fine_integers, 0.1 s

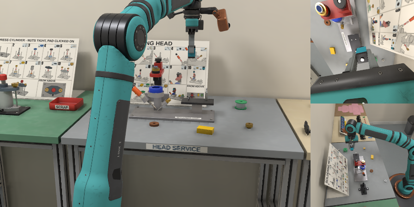R 772 62 256, 1 -1 -100, 90 44 1, 29. Camera -568 -568 468, 82 49 -28, 51 -86 0
77174,6247,25605,16599,26508,42,2851

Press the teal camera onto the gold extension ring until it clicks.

71358,9903,29380,17007,26304,64,1867
